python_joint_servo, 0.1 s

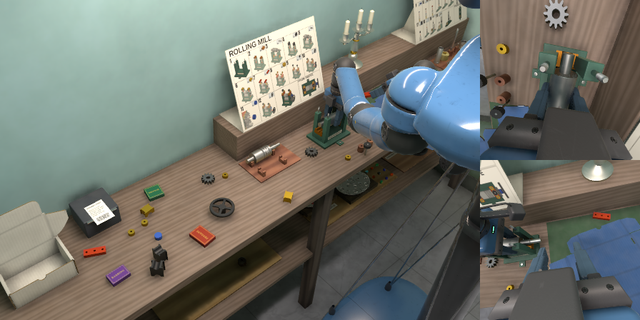R joints 19 0 134 13 -92 -14, 508 -310 176, 68 0 -73, 1 -100 0, 50. L joints -38 52 43 -4 -98 127, 578 -146 79, 0 10 -100, 100 1 0, 41. Torso joints 696. Base. Camera -368 1095 1224, 57 -47 -67, -63 -78 1
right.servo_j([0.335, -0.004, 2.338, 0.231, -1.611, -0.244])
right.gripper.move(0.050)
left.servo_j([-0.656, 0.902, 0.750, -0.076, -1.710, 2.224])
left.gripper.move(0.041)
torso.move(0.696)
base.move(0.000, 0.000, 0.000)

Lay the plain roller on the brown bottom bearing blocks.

right.servo_j([0.335, -0.006, 2.342, 0.231, -1.611, -0.244])
left.servo_j([-0.658, 0.904, 0.751, -0.077, -1.712, 2.226])
left.gripper.move(0.032)
